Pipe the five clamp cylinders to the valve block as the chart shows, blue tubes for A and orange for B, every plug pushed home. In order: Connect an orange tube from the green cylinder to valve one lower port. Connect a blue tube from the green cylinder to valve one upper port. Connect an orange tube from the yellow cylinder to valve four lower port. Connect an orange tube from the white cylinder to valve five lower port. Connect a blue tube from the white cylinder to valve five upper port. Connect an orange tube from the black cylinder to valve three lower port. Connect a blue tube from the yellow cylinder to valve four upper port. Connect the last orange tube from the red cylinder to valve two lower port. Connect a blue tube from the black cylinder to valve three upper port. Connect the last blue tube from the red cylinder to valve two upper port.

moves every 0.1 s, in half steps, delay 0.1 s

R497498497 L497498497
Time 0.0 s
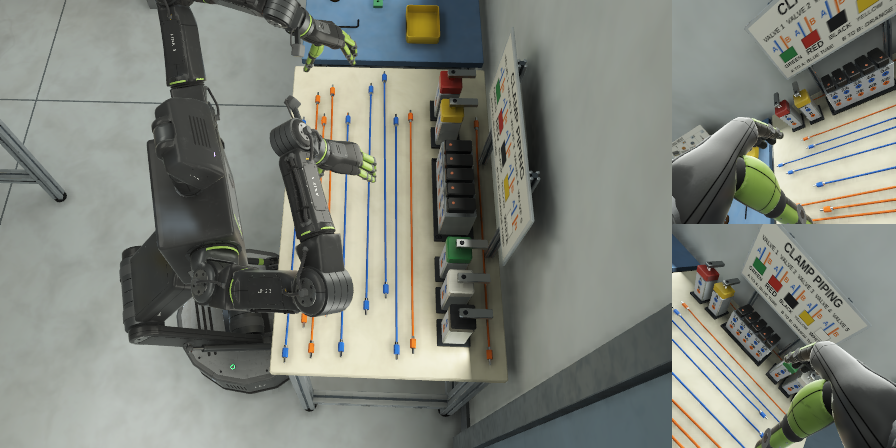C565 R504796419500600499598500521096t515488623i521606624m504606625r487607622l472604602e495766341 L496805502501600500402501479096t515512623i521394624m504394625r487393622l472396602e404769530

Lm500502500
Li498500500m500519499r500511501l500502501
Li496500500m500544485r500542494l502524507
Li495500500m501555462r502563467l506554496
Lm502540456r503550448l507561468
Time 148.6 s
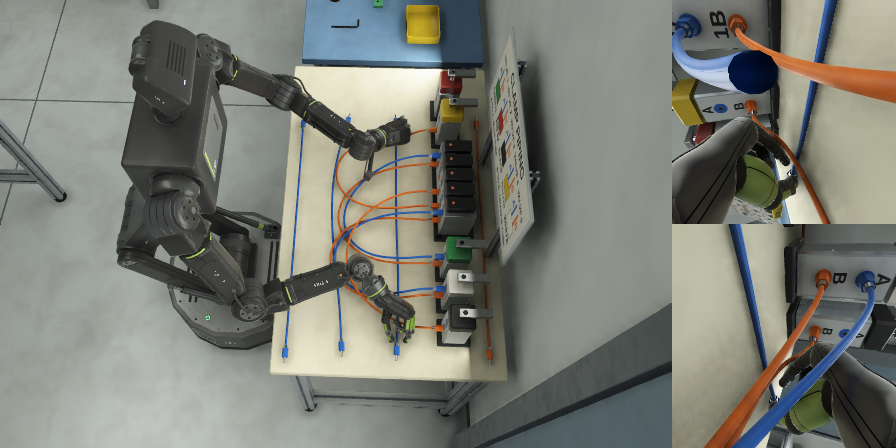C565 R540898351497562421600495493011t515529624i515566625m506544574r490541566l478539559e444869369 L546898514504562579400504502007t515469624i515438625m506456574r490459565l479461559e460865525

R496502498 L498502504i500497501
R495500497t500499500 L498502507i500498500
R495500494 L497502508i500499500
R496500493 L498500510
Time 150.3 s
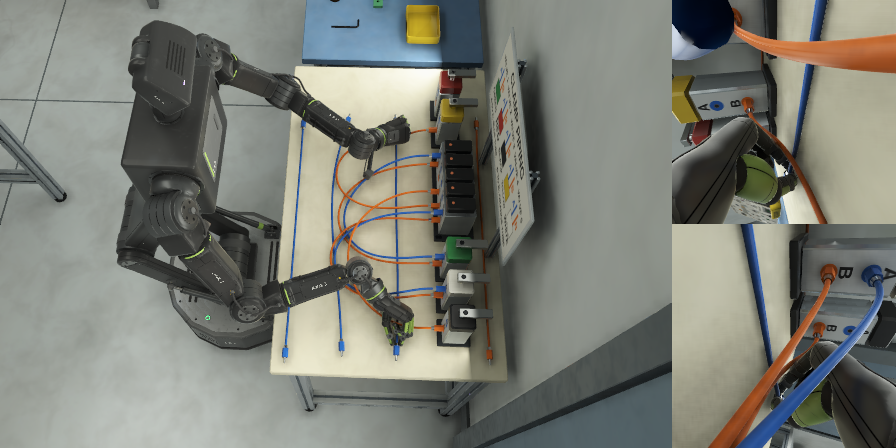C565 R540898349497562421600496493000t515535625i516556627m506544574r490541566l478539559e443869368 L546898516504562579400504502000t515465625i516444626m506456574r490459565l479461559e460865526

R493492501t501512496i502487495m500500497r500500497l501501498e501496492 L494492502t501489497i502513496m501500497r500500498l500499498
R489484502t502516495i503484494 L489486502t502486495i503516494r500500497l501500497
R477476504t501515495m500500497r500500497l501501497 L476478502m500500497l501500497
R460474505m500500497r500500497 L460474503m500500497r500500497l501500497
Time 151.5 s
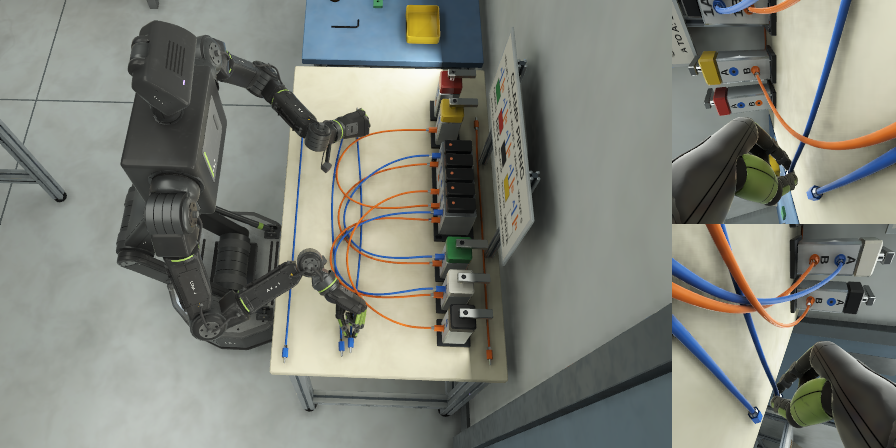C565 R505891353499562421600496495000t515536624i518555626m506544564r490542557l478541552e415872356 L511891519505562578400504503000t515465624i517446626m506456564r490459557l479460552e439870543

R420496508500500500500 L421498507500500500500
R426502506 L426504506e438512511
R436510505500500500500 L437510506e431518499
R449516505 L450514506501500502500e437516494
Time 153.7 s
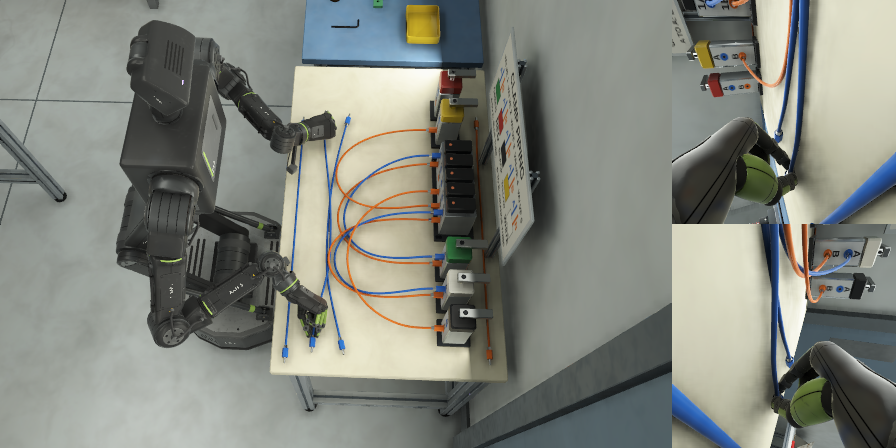C565 R484898355499562421600496496000t515536624i517556626m506544566r490541558l479541553e396868352 L491898521505561579400504503000t515465624i517446626m506455563r490458556l478459551e417875543

R500498497m500499504 L504494502501500528500t501487496i501514495r500499499l500499499e517510477
R501498486t500498500i499503500m500500502r500500502l500500502 L506492500500500534500e517516462
R503498476l500500502 L504492499501500536500e518518456
R502500480 L504492499501500536500i502513495e521516453
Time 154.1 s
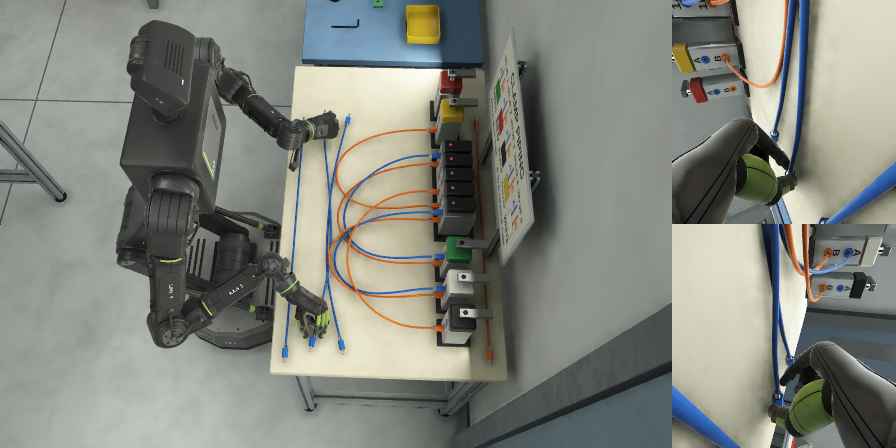C565 R484898353499562421600496496014t515526624i515567625m506543573r490540565l478540557e396868351 L491897521494561579401486503000t515465624i516446626m506455563r490457556l478458551e420877539

Ri500499500l501499502 L504494499501500536500e522514452
R498498501 L506494500501500536500e525512452
L504496502502500533500e525510455
L501496502501500520500
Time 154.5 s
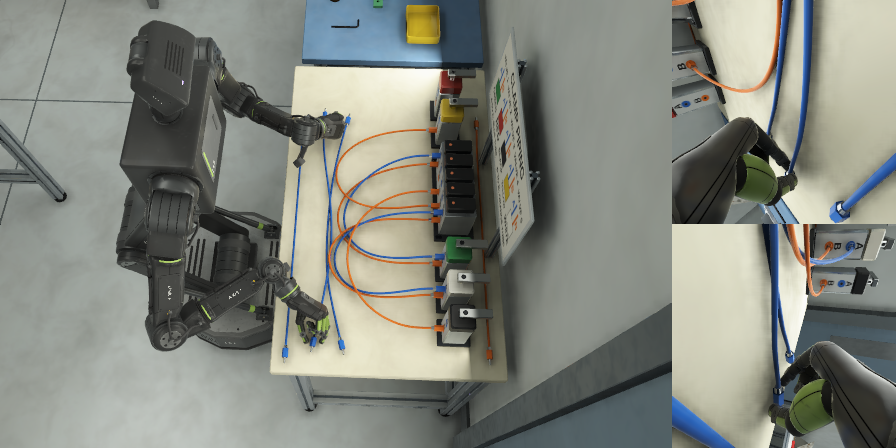C565 R485898350499562421600496496013t515527624i515567625m506543574r490540566l479539559e396866350 L492896521478556580408460503000t515465624i516446626m506455563r490457555l478458550e425880528

hold
hold
hold
hold
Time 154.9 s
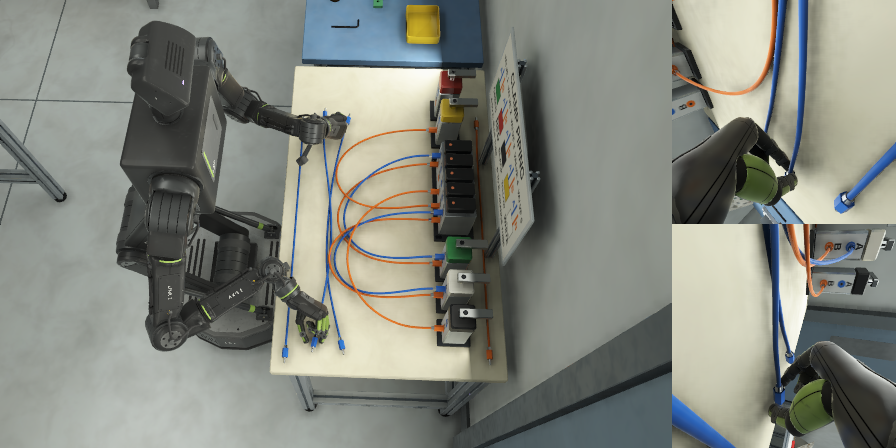C565 R484898351499562421600496496013t515527624i515567625m506543574r490540566l479539559e396866350 L492895521473554580412452503000t515465624i516446626m506455563r490457555l478458550e427880525

L500500500
L500502500
hold
hold
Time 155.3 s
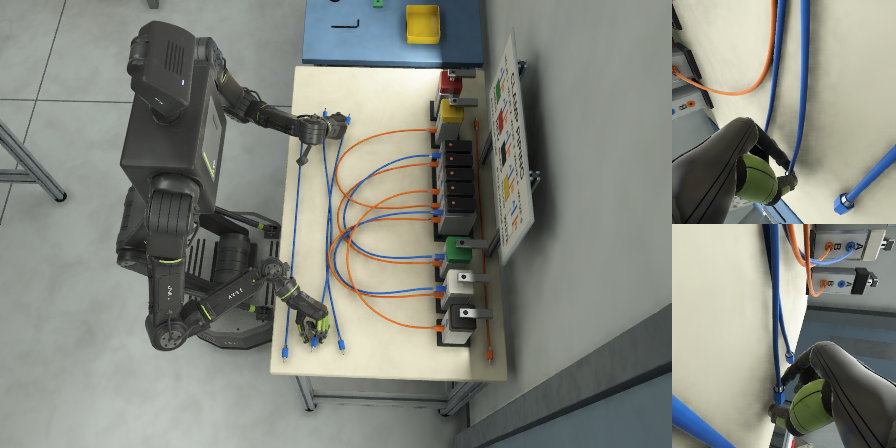C565 R485898351499562421600496496013t515527624i515567625m506543574r490540566l479539559e396866350 L492896521473554580412452503000t515465624i516446626m506455563r490457555l478458550e427880525

hold
R503498500t500505500i500496500 L498500501498500491500t501486496i502514495e481506490
R503498500500500497500 L498500501498500483500e466508482
Rt500505500i500496500
R500498500t500504500i500496500 Lt502485495i503515494
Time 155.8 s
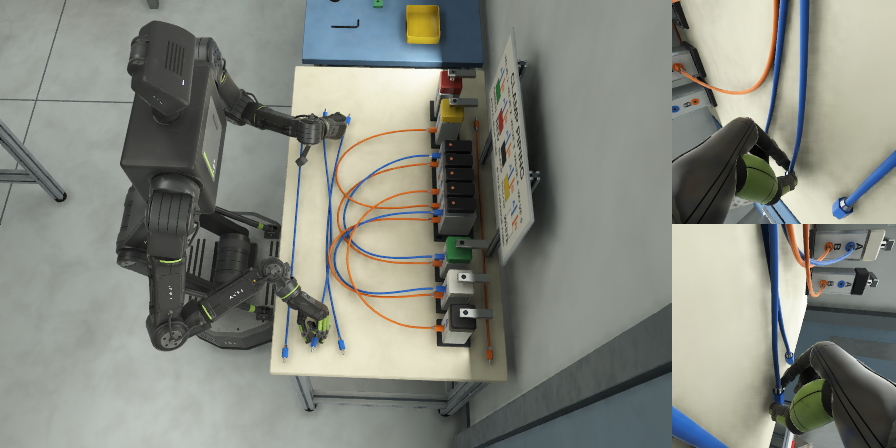C565 R485898351500562421600494496008t515531624i515564625m506543574r490540566l479539559e396866350 L492896521477556580409458503000t515465625i516446626m506455563r490457555l478458550e423881523

Rt500504500i500496500
Rt500504500i500495500
Rt500500499i500499500 Lt501491497i501508497m500501502r500501502l501501502
R498498501t501505498i501495498r500500499 L498502501t500501499i499496499m500500506r500501504l501501503
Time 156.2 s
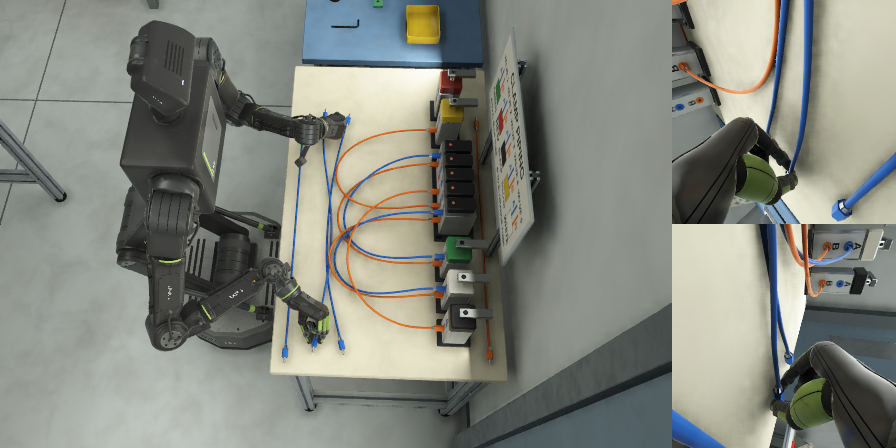C565 R485898350500562421600494496003t515534625i515561626m506543574r490540566l479539559e396866350 L492896521477556580409459503000t515465625i518447626m506455563r490457555l478458550e423881523

Rt501510497i501491497m500500497r500500497l500500498 L498504501500500497500t500507500i498488500m500501510r500502508l501503506
Rt501513496i502488496 L498502501499500493500t500509500i498487499m500501509r500501505l501502507
Rm500500497r500500497l501500497 L497500500498500483500e469504495
Rt501512496m500500497r500500497 L496500501499500474500t500503500i499496500r500500502l500500503
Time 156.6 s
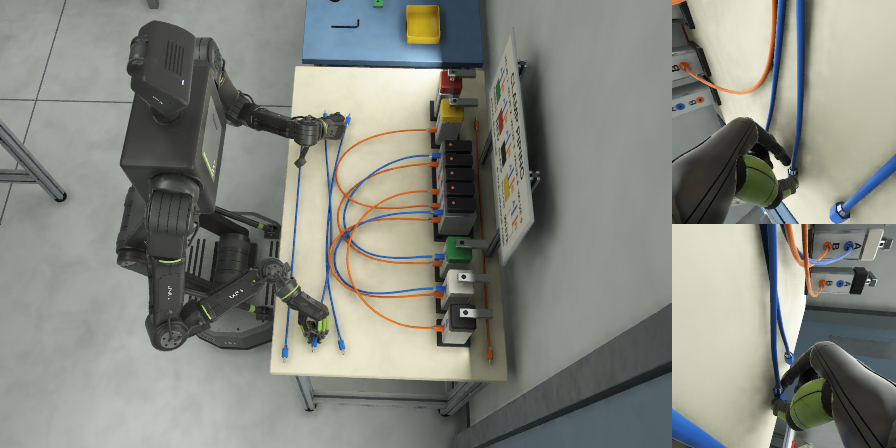C565 R485898350500562421600494496001t515535624i516559625m507543571r490540564l479539558e396866350 L492897521480557580407463503011t515472624i516435625m506457573r490459563l479461558e419882523

Rm500500497r500500497l501500498 L497500505498500470500r500500502e448502500
Rm500500497r500500497l500500498 L496500511498502470500r500500502
Rm500500497r500500497l500500498 L496500514498502470500i500501500r500500502
L497502515499500472500
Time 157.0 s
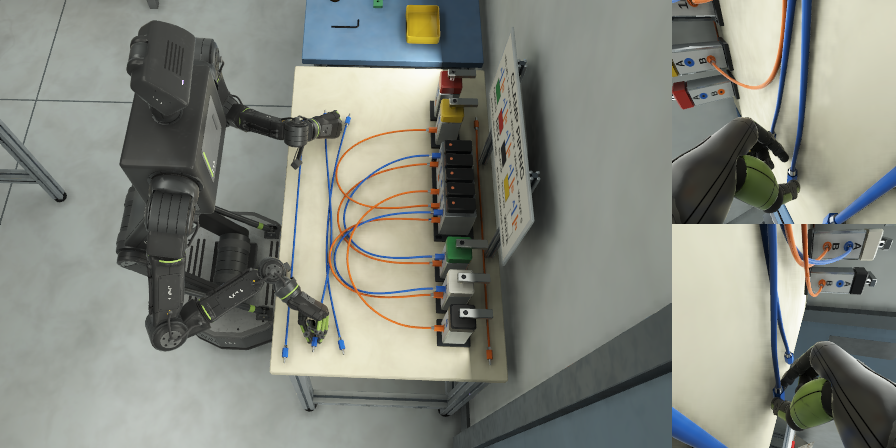C565 R485898350500562421600494496001t515535624i516559625m507543568r491540561l479539555e396866350 L491897522491561579402481504014t515474624i515433626m506457574r490459565l479461560e411882523

Rm500500497r500501498l500501498 L497504515499500474500
L498504513499500477500t500495500i500506500
L498504510500500484500
Rm500501498r499501499l500501499 L500504506501500492500t500495500i501506500
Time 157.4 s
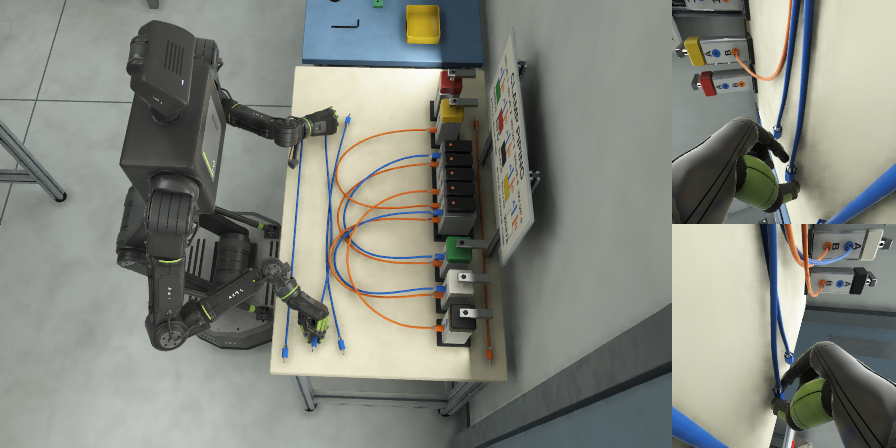C565 R485898350500562421600494496001t515535624i516559625m507544565r491540558l479540553e396866350 L491898525503562579400500504012t515473624i515434626m506457574r490459566l479461560e403880528

L500502503t500496500i501506500
Lt500496500i500506500
Rr500501499l500501499 Lt500495500i500506500
Lt501496499i501505498
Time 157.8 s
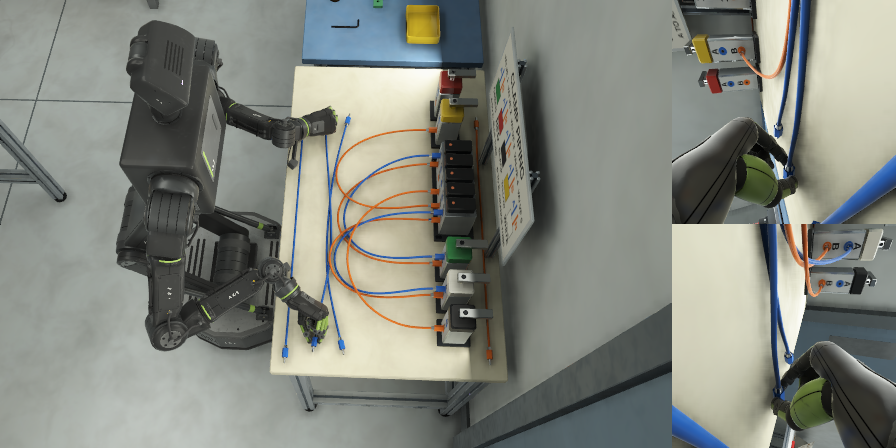C565 R485898350500562421600494496002t515535624i516559625m507545563r490541557l479541552e396866350 L491898525505561579400504504004t514468625i516441626m506457574r490459566l479461560e402879529

Lt502492497i502509496m500500498r500500498l500500498
Rr500502499 Lt502491497i502509496m500500497r500500497l501500497
Lt501494498i501505498m500500497
Lm500500497r500500497l501499497
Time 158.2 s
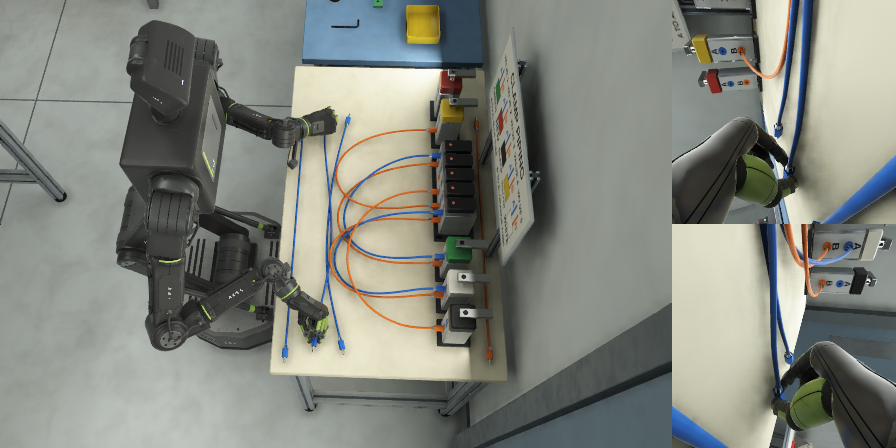C565 R485898350500562421600494496002t515535624i516559625m507545563r490542556l478542551e396866350 L491898525505561579400504504003t515468624i516443625m506457573r490459564l479461558e402879529

Rt502514495i502486495 L500498500t501492498i501506498m500500497r500500497
R501488502500500503500t503522492i504478491r500500501 L500488500498500501500t501489497i501510497m500500497l500500498
R500472503500498506500t503524491i504477490 L501474502500500503500m500500497r500500497l500500498
R500446503500498506500 L503450500501500504500t501488496i501511496m500500497l500500498
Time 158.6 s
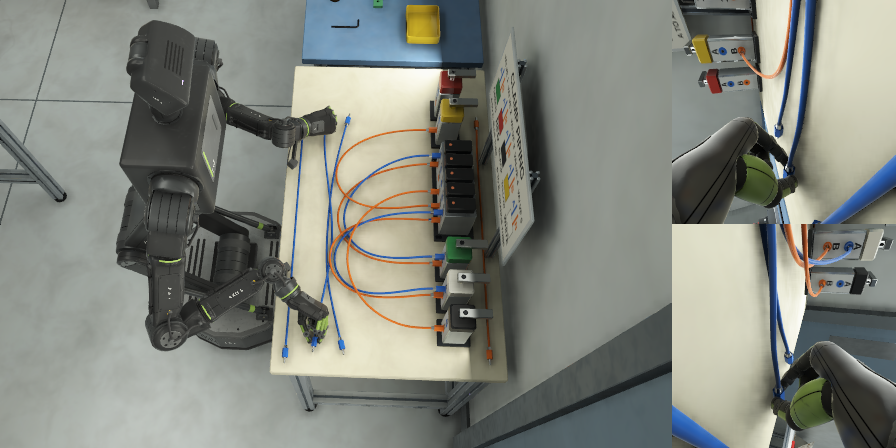C565 R485897350499562421600495496001t515535624i516559625m507545563r490543556l478542551e396866350 L491897525505562579400504504002t515467624i516443625m506457569r490459561l479460555e402879529

R501426504500498506500r499500499 L506428500500502506500i502511496m500500497r500499497l500499498
R509420511500492506500i501476489 L512420505500508503500
R515426521500484503500 L520426512501516502500m500500497r500499498l500499498
R526440533499476498500t506523490 L527442516501526502500
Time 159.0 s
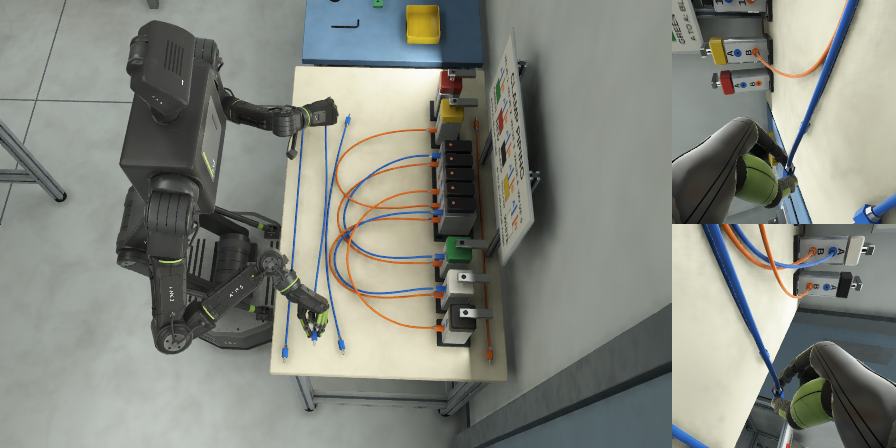C565 R486882352501562421600500501000t514536624i518559625m507545563r490543556l478542551e402865346 L493882526507562578400501508002t515467624i516443625m507456565r490459557l478459552e410880530

R534452542499468498500 L534454521500534500500
R539460548500464500500i504477490e534484479 L538460523500536500500t502486496i502514495m500499499r499499499
R542462549500462500500e537484479 L539462522500538500500t502483495i502516494l500499500
R543462553500462500500e541490489 L541464515500538500500t502481493i503518492r500498499
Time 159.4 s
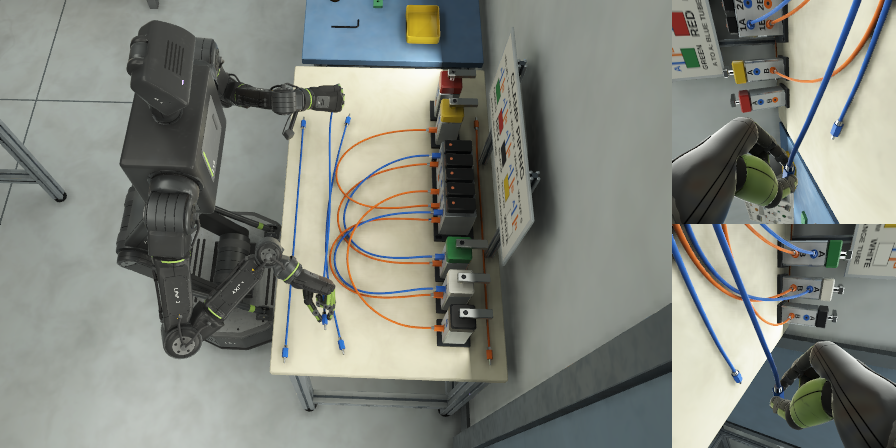C565 R495872362520561424597499525001t517536624i517559625m507545563r489543556l478542551e409862343 L502872530526561575405500532002t515467624i516443625m507456563r490458556l478459551e414875542

R545464559499462498500 L543464508499538498500t503478492i504521491
R549464563499462498500 L545464504499538498500t503476491i505523490
R552466566500462500500 L547466499500538500500t503475490i505524489
R551468569500462500500 L548468498500538500500
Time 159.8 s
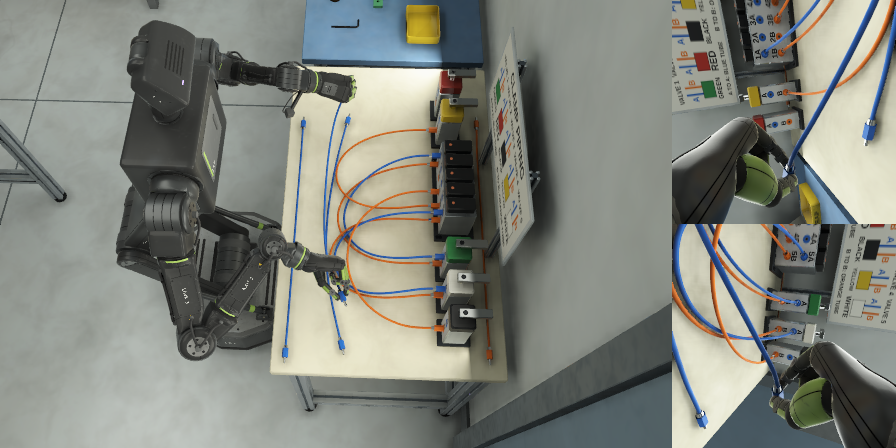C565 R504865373539560430588500548001t517536624i518559625m507545563r489543556l478542551e417861343 L511865531544561566417500555002t515466624i516443625m507455563r490457556l478458551e417869552

R553472571502462499500 L551472495499536498500
R555478574502462499500 L553480489499536498500
R561482577502464499500 L555484484500536500500
R563488580502464499500 L557490480500536500500
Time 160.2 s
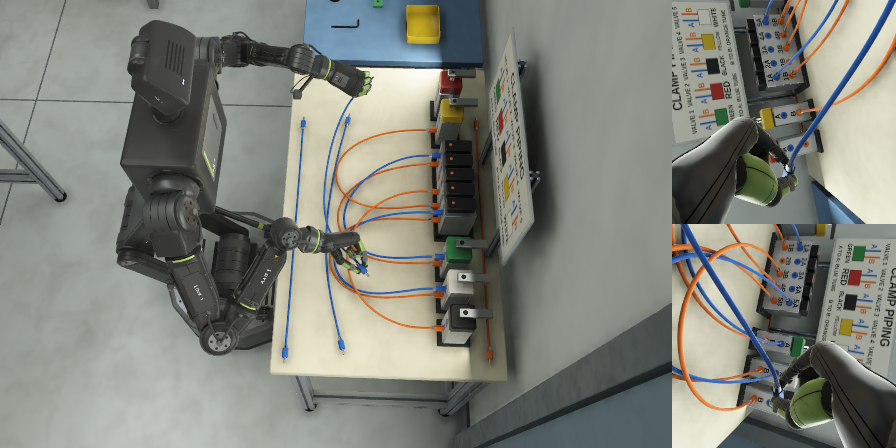C565 R517859389557560444571500571001t517536624i518559625m507545563r489543556l478542551e430861346 L523859529561560552435500576002t515466624i516443625m507455563r490457556l478458551e424861562

R563490580500464500500 L558492479499536498500
R562494581500464500500 L557494477499536498500
R559496584502464499500 L554496474499536498500
R551500588503466497500 L549500471499534498500
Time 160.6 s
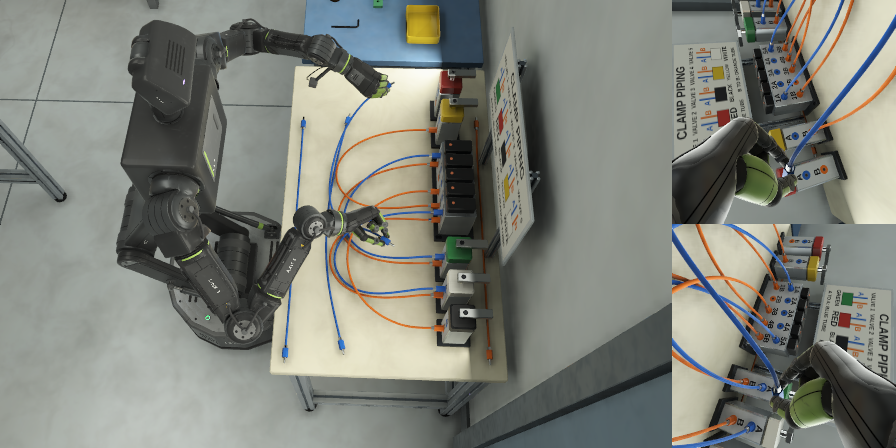C565 R532857407569560460550501587001t517536624i518559625m507545563r489543556l478542551e445859353 L536857523572560534457500590002t515466624i516443625m507455563r490457556l478458551e433853566

R547504589502466499500 L542506466499534498500
R544508591502466499500 L538510465500536500500
R542512593502466499500 L537510463500534500500
R543516587502468499500 L538512465499532498500
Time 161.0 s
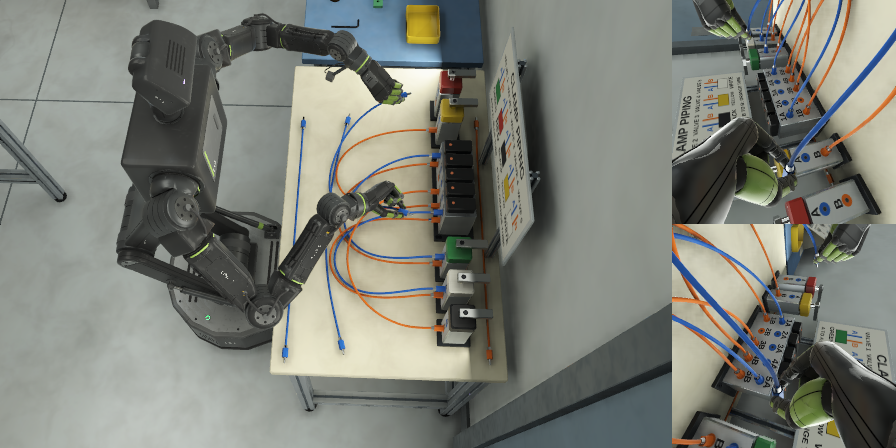C565 R544858430578559482523500597001t517536624i518559625m507545563r489543556l478542551e459856364 L548859515579560512485500599002t515466624i516443625m507455563r490457556l478458551e445848565

R547520573502472499500 L541518468499528498500
R550530549502480499500 L547526475502520499500
R551536525500490500500 L549532484502510499500t502482494i503517493
R539534509500496500500 L538528492500504500500t502485495i503514494
